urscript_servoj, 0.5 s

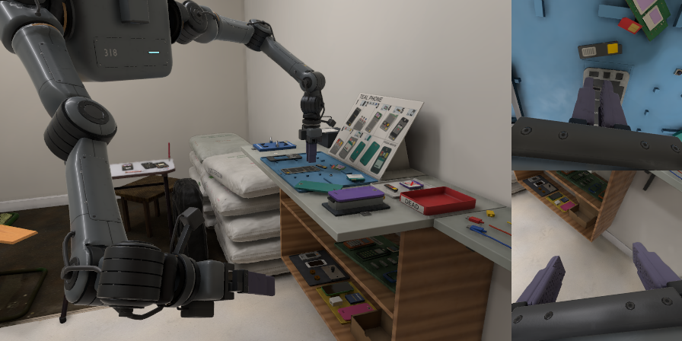R joints 47 3 79 28 -62 -97 86, 592 -241 59, 14 84 -52, 92 8 37, 94. L joints 21 88 -58 91 -53 -2 -43, 294 602 42, 0 -1 -100, 72 -70 0, 12. Torso joints 536. Base. Camera 918 -653 412, -55 78 -28, 82 57 -3
servoj([0.8136, 0.0479, 1.3772, 0.4973, -1.0876, -1.7009, 1.4998]) # right
rq_move(0) # right
servoj([0.3593, 1.5426, -1.0109, 1.5811, -0.9188, -0.0265, -0.7539]) # left
rq_move(222) # left
set_torso([0.536])
set_base([0.000, 0.000, 0.0000])

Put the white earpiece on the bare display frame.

servoj([0.3568, 1.5127, -1.0105, 1.5192, -0.9140, -0.0241, -0.7180]) # left
rq_move(229) # left
set_base([0.000, 0.000, -0.0004])
